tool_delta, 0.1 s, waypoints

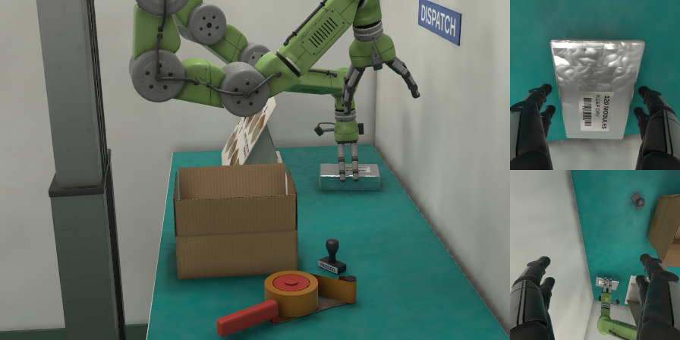R 259 387 1597, 22 94 27, -97 22 1, 126, tips 18 -74 146, 18 74 146, -18 74 147, -18 -74 146. L 254 716 2077, 7 100 -1, 10 1 100, 126, tips 18 72 147, 18 -72 147, -18 -71 147, -18 72 147. Base. Camera 765, -1 32 95, 100 2 0

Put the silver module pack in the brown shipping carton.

R501499501500500500499t500501501i500500500m500499500r500500500 L500500520500499500480t500489500i500512500m500512500r500488500 B501500500
